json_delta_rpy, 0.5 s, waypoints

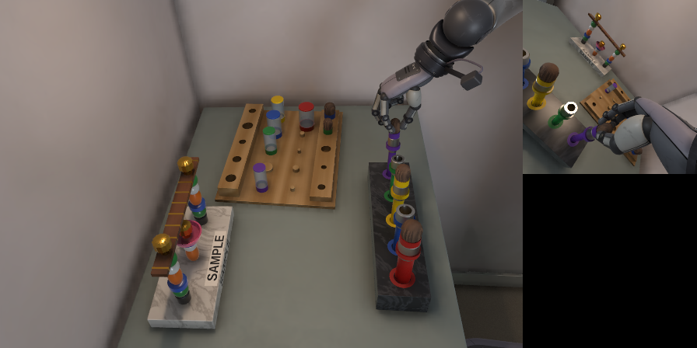R 410 -194 169, -5 4 -100, 100 6 -5, 9, tips 13 29 103, 23 48 105, 4 54 105, -8 36 47. Base. Camera 475 486 687, 21 -70 -68, -98 -19 -10

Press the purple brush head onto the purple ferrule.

{"arm": {"position": {"x": 1.6, "y": 2.3, "z": -2.0}, "rotation": {"roll": -3.4, "pitch": -0.2, "yaw": 0.1}, "grip": 0.37, "thumb": {"thumb_x": -0.1, "thumb_y": -10.0, "thumb_z": 0.5}, "index": {"index_x": -0.3, "index_y": 12.4, "index_z": 0.0}, "middle": {"middle_x": 0.6, "middle_y": 9.1, "middle_z": 0.0}, "ring": {"ring_x": 0.0, "ring_y": -1.0, "ring_z": 4.0}}, "base": {"forward": 0.3, "left": 0.0, "turn_left": 0.0}}
